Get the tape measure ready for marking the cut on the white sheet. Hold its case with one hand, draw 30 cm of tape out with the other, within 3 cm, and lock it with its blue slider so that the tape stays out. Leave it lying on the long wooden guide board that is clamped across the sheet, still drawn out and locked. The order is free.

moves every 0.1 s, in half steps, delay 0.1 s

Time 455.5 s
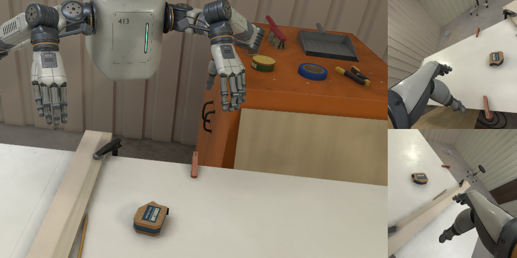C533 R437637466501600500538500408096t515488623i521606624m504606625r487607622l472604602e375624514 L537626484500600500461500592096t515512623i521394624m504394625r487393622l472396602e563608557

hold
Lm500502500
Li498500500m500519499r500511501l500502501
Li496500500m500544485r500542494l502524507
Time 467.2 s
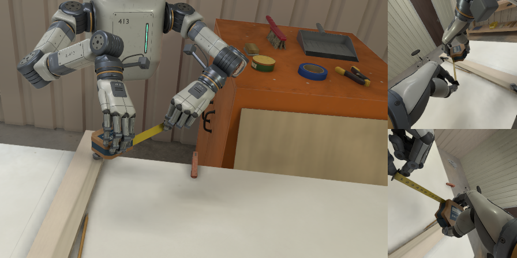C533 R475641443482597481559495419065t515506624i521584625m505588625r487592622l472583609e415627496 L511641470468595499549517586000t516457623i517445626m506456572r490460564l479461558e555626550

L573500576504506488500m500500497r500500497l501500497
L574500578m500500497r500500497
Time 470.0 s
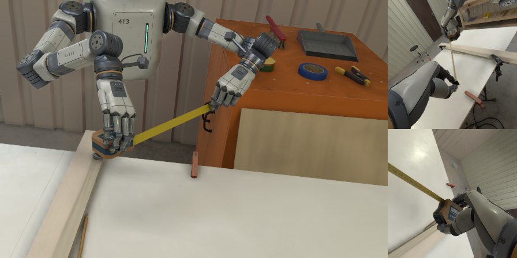C533 R475641443482597481561496421061t529508624i522582626m505586625r489589622l472583609e414627496 L539642499473596502552513585000t517456623i522446625m507455563r490457556l478458550e571626578

Li498519491
Rt505527496r500499500 Lt502493497i497514493
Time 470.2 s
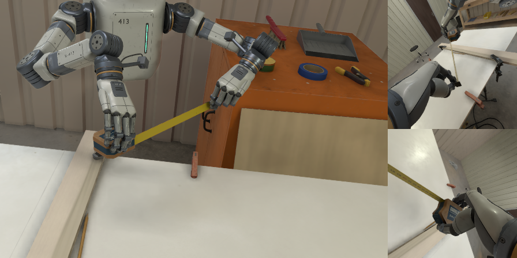C533 R475641443482597481561495421061t531508624i522582626m505586625r489588622l472583609e414627496 L539641499473596501552513585000t513448619i521450624m507455563r490457556l478458550e571626578

hold
Lt503508505i495494502m500501511r500503511l501503509
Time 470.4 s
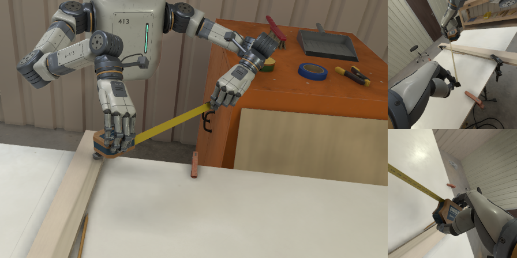C533 R475641443483597481561495421061t531508624i522582626m505586625r489588622l472583609e414627496 L538642499473596501552513585000t512448619i522451624m507455563r490457556l478458550e571626577

Lt503507503i495499500r500502510
Rt496514500i499498500m499499500r499500500l500498500 L501500502t505502501i497504498m500500503r500501503l500501503
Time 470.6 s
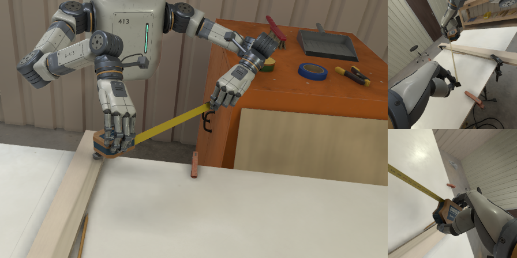C533 R475641443482597481561495421061t531508624i522582626m505586625r489588622l472583609e414627496 L539642499473596502552513585000t512452622i518447625m507457572r490460564l479461557e571626578

Rt486517499i499492499m499495499r499498500 L505500497t504508501i499499499m500500501r500500501l500500501
Rt489529496i499485498m499491499r500497500 L511500491t502520503i498485501m500500502r500500501l500500501
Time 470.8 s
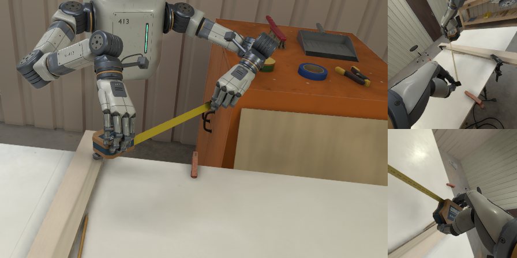C533 R475641443482597481560495420062t526508625i522584626m505588625r487589622l472582609e414627496 L539642498473596502552513585000t513455622i517448624m507456571r490460563l478461557e570626577

Rt494532494i499482497m500489498 L515498483t502524502i498480501
Rt500533494i499483498r501495500 L518494481t500523501i498479501r500500502l500500502
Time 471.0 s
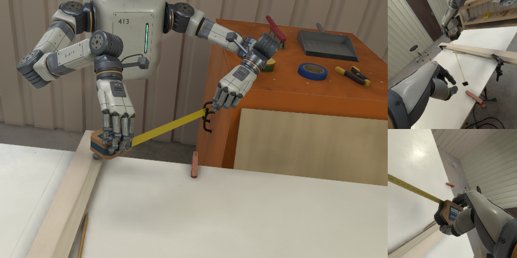C533 R475641443482597481559495419061t522508625i521582625m504587625r487590622l472581609e415627496 L541641496473596502552513585015t515474625i516431626m507456574r490460565l478461559e570626575

Rt501532494 L520484479t500514500
Rt501532494 L518472481
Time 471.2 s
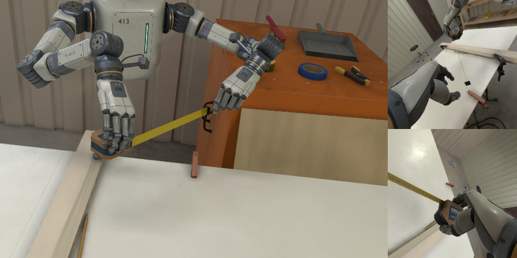C533 R475641443482597481559495419061t524509625i521583625m504587625r487590621l472581609e415627496 L543640495473596502552513585027t515482625i515424626m507456574r490460566l478461560e569625573

R496502501500496500500m500489499r501495500 L518456483
R489508498501490502500 L518440491
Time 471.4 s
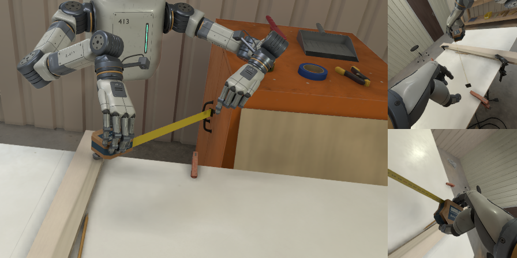C533 R475641443482597481560495420061t526509625i521583625m504587625r487589621l472581609e414627496 L545636493473596502552513585030t515484625i515423626m507456574r490460566l478461560e569623570

R482518495501482502500 L514428507
R477524494501476502500 L509430525
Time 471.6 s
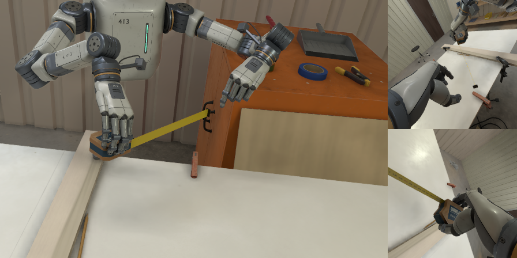C533 R473643442483597480565496424061t526509624i521583625m504587625r487589622l472581609e412628496 L546628493473596502552513584030t515485624i515422626m507456574r490460566l478461560e568619568

R469532494501470502500t499531495r501495500 L502440542e513472523
R466536492501466502500 L493456550
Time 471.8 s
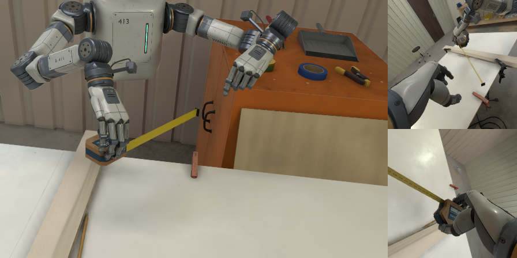C533 R469648441485596479575497434060t527509624i521583625m504586625r487589622l472581609e407630498 L546620499473596501552513584030t515485625i515422626m507456574r490460566l478461560e570616570

R463540491503462501500 L490472545
R463540491504462502500 L491486533
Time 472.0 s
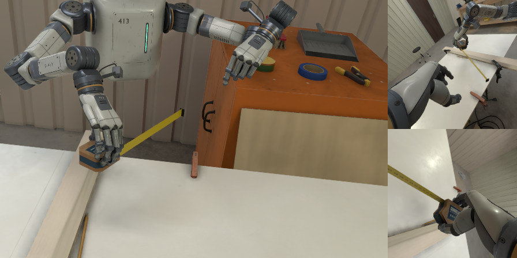C533 R465653440488597478584498446060t528509624i521583625m504586626r487588622l472581609e402632500 L545617503473596501552513584030t515485625i515422626m507456574r490460566l478461560e571615574

R463538491502464503500 L494496516
R464538490502464503500
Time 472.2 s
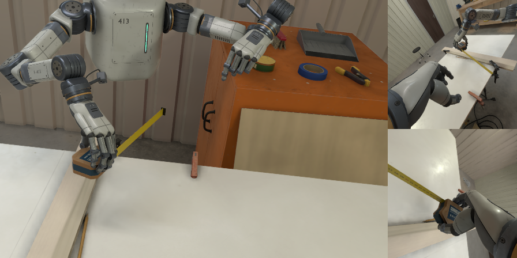C533 R462656439489597477589499455060t528509624i521583625m504586626r487588622l472581609e399633501 L545617505473596501552513584030t515485625i515422626m507456574r490460566l478461560e572615575

R463540491502462503500 L500500500
R463540491501462502500
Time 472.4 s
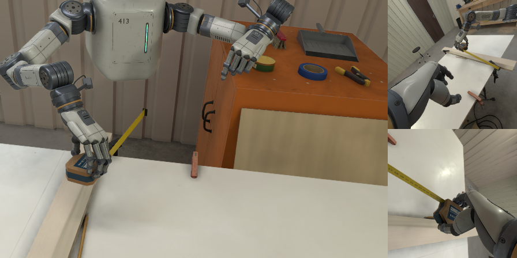C533 R457662438492597477596501471060t528509624i521583625m504586626r487588622l472581609e397633502 L545617505473596502552513584030t515485625i515422626m507456574r490460566l478461560e572615575

R463540491501464502500
R464538490502464503500
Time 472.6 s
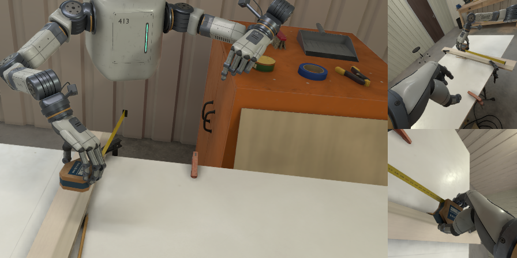C533 R454665437494597476598501481060t528509624i521583625m504586626r487588622l472581609e397634503 L545617505473596502552513584030t515485625i515422626m507456574r490460566l478461560e572615575

R468536492502466503500
R475528495501472502500
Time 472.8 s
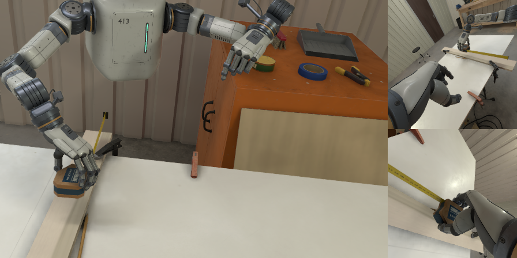C533 R450670436497597477600502496060t528509624i521583625m504586626r487588622l472581609e398634502 L545617504473596502552513584030t515485625i515422626m507456574r490460566l478461560e572615575

R481520496499480503500t498531494
R487512499499486503500
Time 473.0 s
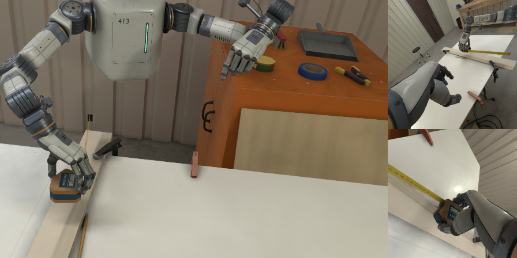C533 R448672435498597476600503502060t529509624i521583625m504586626r487588622l472581609e399634502 L545617505473596502552513584030t515485625i515422626m507456574r490460566l478461560e572615575

R494504499
hold
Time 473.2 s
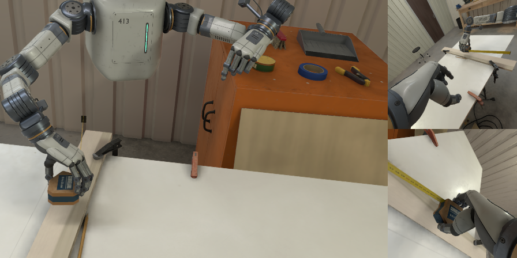C533 R448673435498597476600503505060t530510624i521583625m504586626r487588622l472581609e399634502 L545617504473596502552513584030t515485625i515422626m507456574r490460566l478461560e572615575

hold
hold
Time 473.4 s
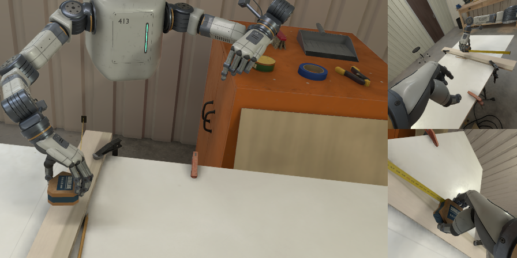C533 R448673435498597476600503505060t530510624i521583625m504586626r487588622l472581609e399634502 L545617505473596502552513584030t515485625i515422626m507456574r490460566l478461560e572615575

R498514501503504498500
R497530499504508495500
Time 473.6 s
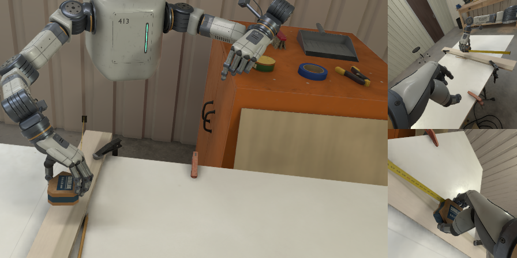C533 R448674435498597477600503504060t530510624i521583625m504586626r487588622l472581609e399635502 L545617505473596502552513584030t515485625i515422626m507456574r490460566l478461560e571615575

R497544499504508495500
R498548501502506496500
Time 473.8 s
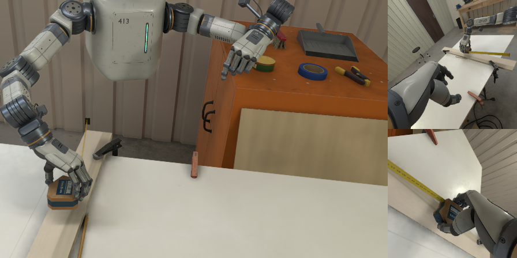C533 R447679435500598479600501501060t530510624i521583625m504586626r487588622l472581609e399637503 L545617504473596502552513584030t515485625i515422626m507456574r490460566l478461560e572615575

R499544503
R500532500500502500500
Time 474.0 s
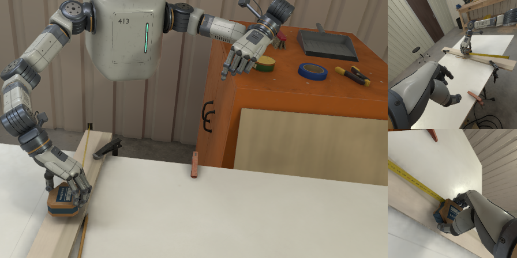C533 R447684435500598479600500499060t530510624i521583625m504586626r487588622l472581609e400639504 L545617504473596502552513584030t515485625i515422626m507456574r490460566l478461560e572615575

R500522500
R500514500t495530495i499482498r501495500
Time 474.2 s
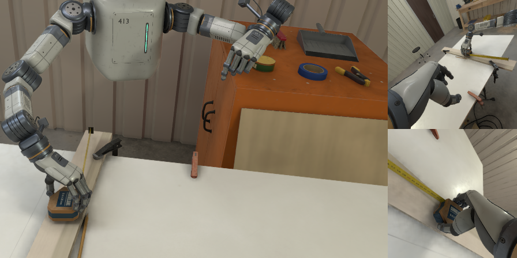C533 R447687435500598479600500499060t530510624i521583625m504586626r487588622l472581609e400640504 L545617504473596502552513584030t515485625i515422626m507456574r490460566l478461560e572615575

hold
hold
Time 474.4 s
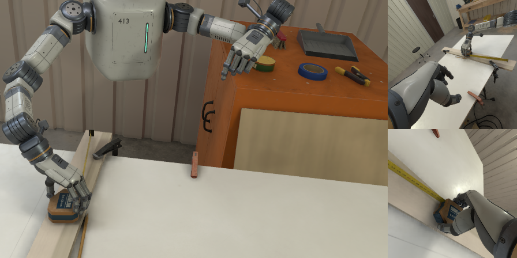C533 R447687435500598479600500499059t530510624i519583625m504586626r487588622l472581609e401640504 L545617505473596502552513584030t515485625i515422626m507456574r490460566l478461560e572615575

hold
R498504501t497515499i500491499m500495499r500498500
R500502500t501500500i501500500m500501500r499500500
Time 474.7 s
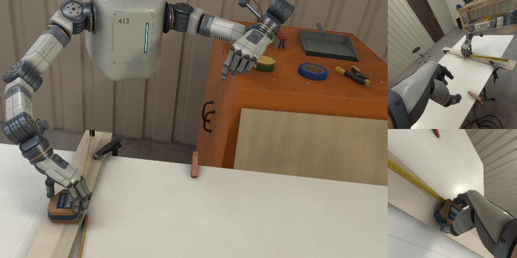C533 R447687435500598479600500499061t530509624i519584625m503586625r487588622l472581609e400640504 L545617505473596502552513584030t515485625i515422626m507456574r490460566l478461560e572615575

R500498500t500498500i500502500m500502500r500502500l500502500
R498496501t500496500i500504500m500504500r500505500l500505500
R498486501t496489500i500510500m500510500r500511500l500512498
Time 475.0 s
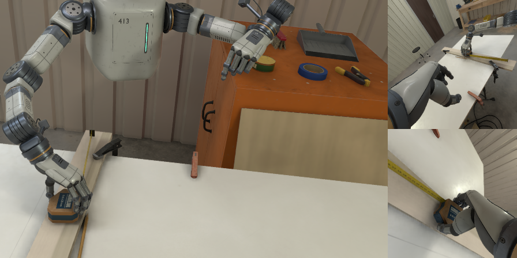C533 R447687435500598479600500499067t530506624i519587625m503589626r487592622l472586609e400640504 L545617505473596502552513584030t515485625i515422626m507456574r490460566l478461560e572615575

R500472500t491483500i501515501m500515500r500515500l500515496
R501454497t489488500m501510500r500508500
